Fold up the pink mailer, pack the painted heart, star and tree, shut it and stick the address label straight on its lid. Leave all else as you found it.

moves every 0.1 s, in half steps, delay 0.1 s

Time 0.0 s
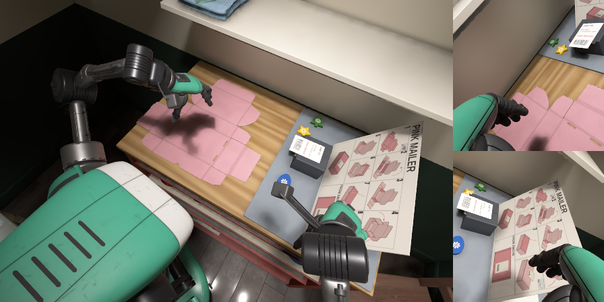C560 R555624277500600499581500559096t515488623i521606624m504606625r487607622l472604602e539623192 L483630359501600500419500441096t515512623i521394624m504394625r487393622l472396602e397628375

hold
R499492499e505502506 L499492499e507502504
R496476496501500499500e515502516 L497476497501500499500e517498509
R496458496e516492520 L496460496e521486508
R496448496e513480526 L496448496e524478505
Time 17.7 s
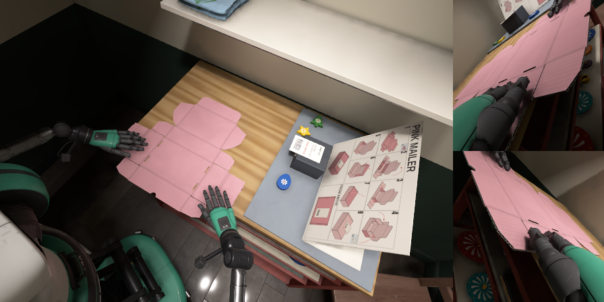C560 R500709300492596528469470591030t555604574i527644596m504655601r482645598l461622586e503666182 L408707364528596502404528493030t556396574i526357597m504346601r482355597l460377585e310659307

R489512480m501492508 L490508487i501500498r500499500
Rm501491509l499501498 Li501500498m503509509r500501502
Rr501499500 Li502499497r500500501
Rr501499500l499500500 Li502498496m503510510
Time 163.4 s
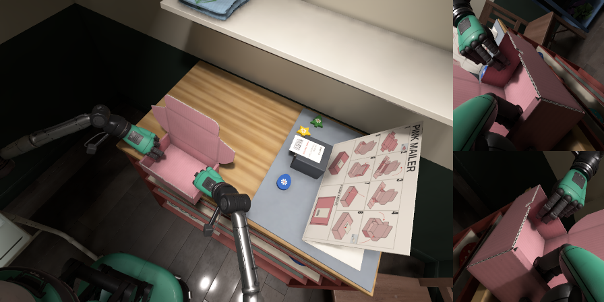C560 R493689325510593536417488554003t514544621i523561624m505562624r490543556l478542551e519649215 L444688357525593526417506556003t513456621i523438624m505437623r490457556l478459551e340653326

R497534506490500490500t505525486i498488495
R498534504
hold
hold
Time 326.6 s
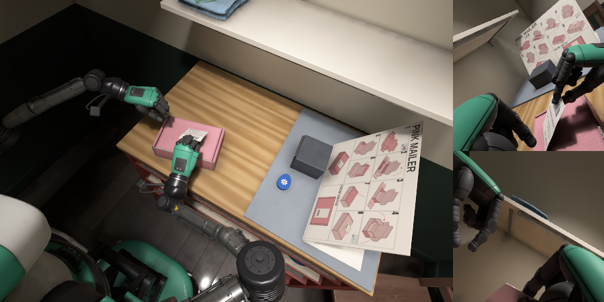C560 R478667356523542588511409540000t515542624i517552626m507545562r490543556l478542551e524631256 L455657373542591497410542507001t515465625i516442625m506456574r490459566l478461559e340645345

R499532496494500500500 L501500501
R499528496493500501500
R499524496491500503500
R499520499491500503500
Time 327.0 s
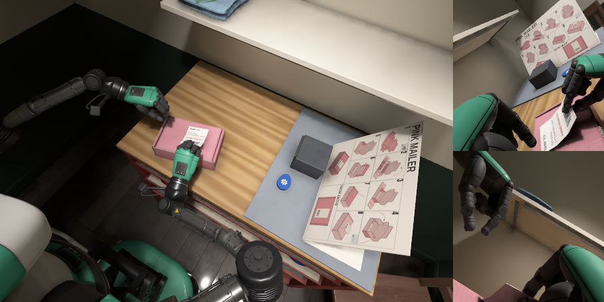C560 R478673355523546586512411544000t515542624i517552626m507545562r490543556l478542551e524634256 L455657373542591496410542507001t515465625i516442625m506456574r490459566l478461559e340645345

R499516499491500503500
R500510500e500492503
R500504500497500500500e500492503
hold
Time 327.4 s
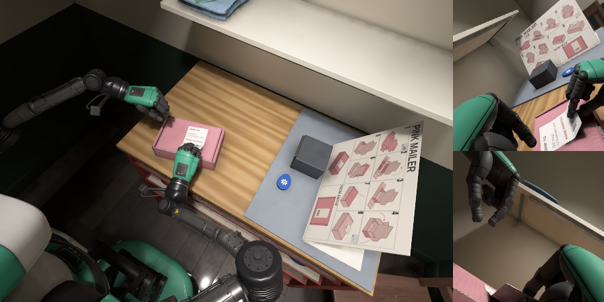C560 R478676355522550584513413548000t515542624i517552626m507545562r490543556l478542551e524633256 L456657373542591496410542507001t515465625i516442625m506456574r490459566l478461559e340645345

hold
hold
hold
R500498497
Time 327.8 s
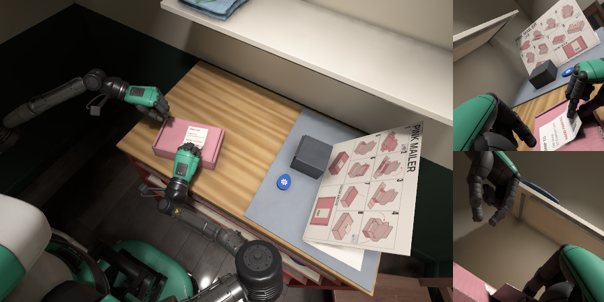C560 R478676355522550584512413548000t515542624i517552626m507545562r490543556l478542551e524633256 L456657373542591496410542507001t515465625i516442625m506456574r490459566l478461559e340645345

hold
hold
hold
R496500504500506500500 L514504498
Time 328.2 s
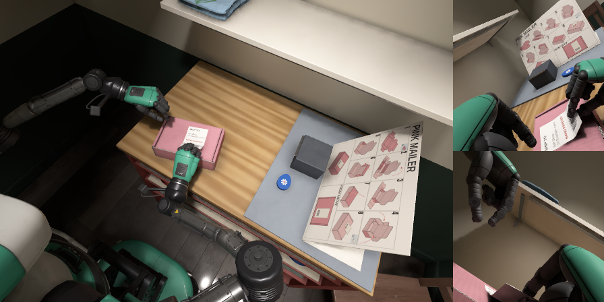C560 R478675355522550584512413548000t515542624i517552626m507545562r490543556l478542551e524633256 L456657373542591496410542507001t515465625i516442625m506456574r490459566l478461559e340645345

R491500508500514500500 L528508498
L534510498
L533510500
L521506496
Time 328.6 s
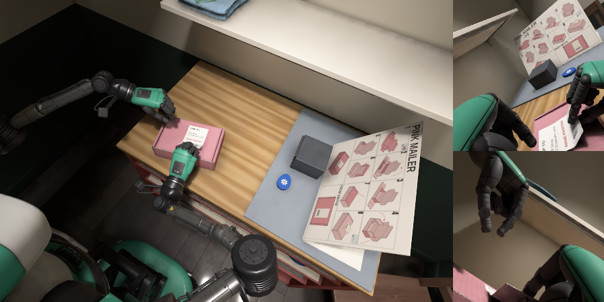C560 R477676356528550582515413547000t515542624i517552626m507545562r490543556l478542551e522635260 L462659373542591496410542507001t515465625i516442625m506456574r490459566l478461559e346646347

hold
hold
hold
hold
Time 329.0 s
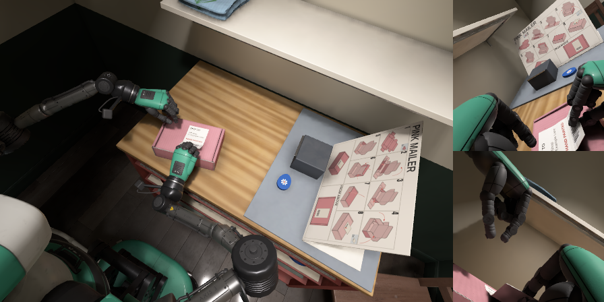C560 R477675356527550582515413547000t515542624i517552626m507545562r490543556l478542551e522635259 L463659372542591496410542507001t515465625i516442625m506456574r490459566l478461559e346646347

hold
L537510501
L572522501
L591530500
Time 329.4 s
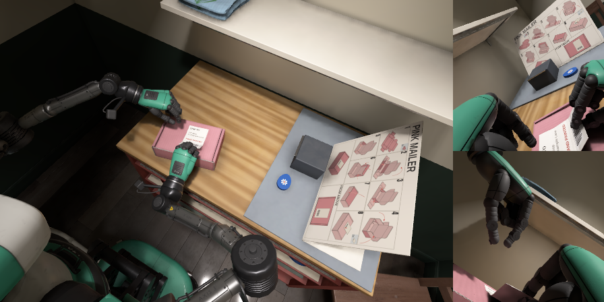C560 R477675356528550582515413547000t515542624i517552626m507545562r490543556l478542551e522635259 L470661373542591496410542507001t515465625i516442625m506456574r490459566l478461559e353647348

L586530501
L564530501
L540534498e535506497
L518532499
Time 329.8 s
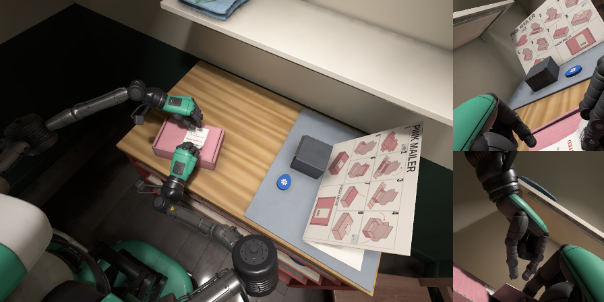C560 R477675356527550582515413547000t515542624i517552626m507545562r490543556l478542551e522635260 L484668373542591496409542507001t515465625i516442625m506456574r490459566l478461559e366649348

L506528500
L500526500
L500524500
L500522500
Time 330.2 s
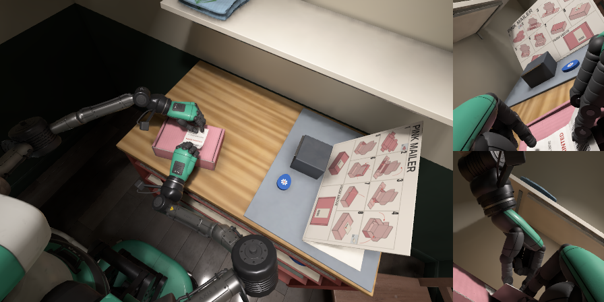C560 R477676356527550582515413547000t515542624i517552626m507545562r490543556l478542551e522635259 L485674373542591496410542507001t515465625i516442625m506456574r490459566l478461559e367652347

L500520500
L500520500
L501516499t499504501
Lt499507502
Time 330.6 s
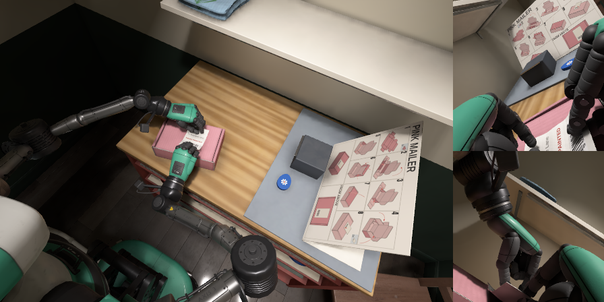C560 R477675356528550582515413547000t515542624i517552626m507545562r490543556l478542551e522635260 L485675373543590497410543507000t516459623i516442625m506456574r490459566l478461559e367652346

Lt499509502
R501498501t503511496i503485494 Lt498511503
R501496501t501504499i501495499 Lt498512503
R501494501t500499500i499500500 Lt498513503
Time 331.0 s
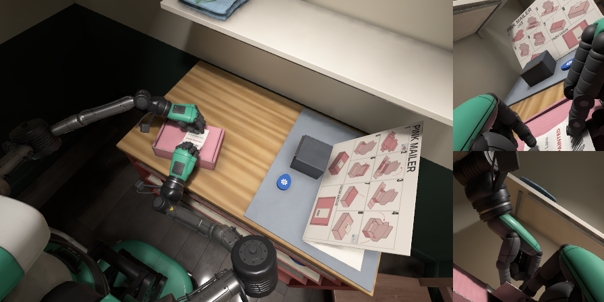C560 R477675355528550582515413547000t516542624i519552626m507545562r490543556l478542551e522635259 L485675373543590497410543507000t516459622i516442625m506456574r490459566l478461559e367653346

R500492503i498501500 Lt498514504
R501490504t499498500i499502500 Lt499515504
R501492504t500498500i500503500 Lt499516504
R503492503t500494500i499506500m500499502r500499501l500499501 Lt499517503
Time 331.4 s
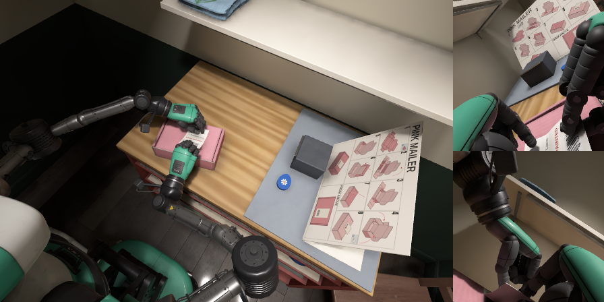C560 R477673356527550582515413547000t515540625i516554626m507545562r490543556l478542551e522634259 L485675373543590497410543507000t515460623i516442625m506456574r490459566l478461559e367652346

Rt500487499i499510499m500497504r500500503l500500503
Rt500486499m500497506r500498506l500499504 Lt498518503
Rt499489499m500499507r500499503l501498506 Lt498519504
Rt498494499r500497504 Lt498520504
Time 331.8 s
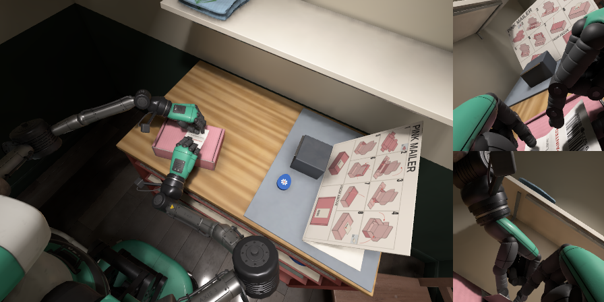C560 R478673356528550582515413547013t516526624i516564625m507542569r490541561l478541555e523634259 L485675373543590496410543507000t516461623i516442625m506456574r490459566l478461559e367652346

Rm500500503r500498504l500500502 Lt498520504
Rt498500499m500500502l500500502 Lt498521504
Rt498501500m500500502
Rt498502500r500501501 Lt498522503
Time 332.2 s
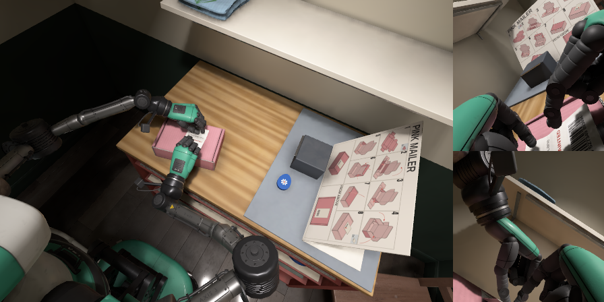C560 R478673356527550582515413547015t515524623i516565625m507543572r490539565l478540559e523634259 L485675373543590496410543507000t516462624i516442625m506456574r490459566l478461559e367652346

Rt499503500m500501502r500501501
Rt499504500l501499501 Lt498523503
hold
Rt499503501 Lt498523503
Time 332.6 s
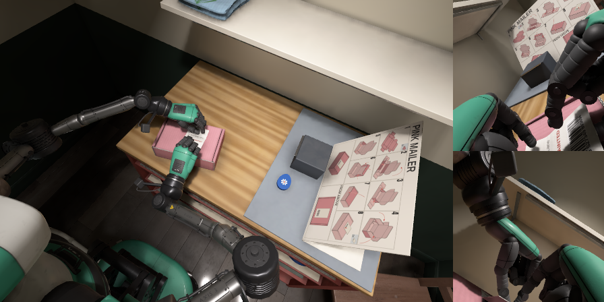C560 R478673356527550582515413547012t515528624i516565625m507543574r490540566l479539560e523634259 L486674373543590497410543507000t515463624i516442625m506456574r490459566l478461559e367652346

Lt498524503
hold
R501502504t499501500
Lt498523502
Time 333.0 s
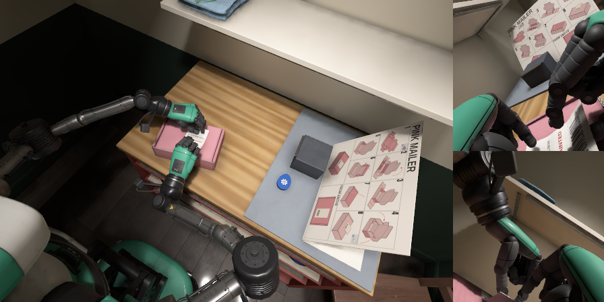C560 R478673356527550582515413547010t515529625i516565625m507544574r490540566l479539560e523634259 L485674373543590497410543507000t515464624i516442625m506456574r490459566l478461559e367652346

hold
hold
hold
Lt498520503
hold
